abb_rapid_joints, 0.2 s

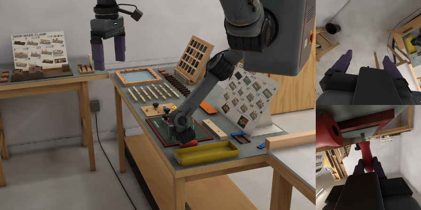R joints 46 -2 -114 37 -62 -92 19, 517 -213 92, 69 -70 -18, 71 70 0, 30. L joints 0 135 4 111 -74 43 119, 371 466 593, 0 0 -100, 0 -100 0, 94. Torso joints 743. Base. Camera -260 1364 883, 44 -82 -36, -89 -46 -2
T_ROB_R: MoveAbsJ [45.7,-2.3,-113.7,37.1,-61.8,-92.2,18.9], vmax, fine, tool0;
T_ROB_R: g_MoveTo 30.0;
T_ROB_L: MoveAbsJ [0.1,134.8,4.0,111.1,-73.9,42.6,119.0], vmax, fine, tool0;
T_ROB_L: g_MoveTo 94.0;
Set_torso [742.9];
Set_base [0.0,0.0,0.0];

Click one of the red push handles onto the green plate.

T_ROB_R: MoveAbsJ [44.9,-3.9,-116.9,33.8,-57.6,-89.4,16.5], vmax, fine, tool0;
T_ROB_R: g_MoveTo 0.0;
Set_base [0.1,-0.1,0.0];
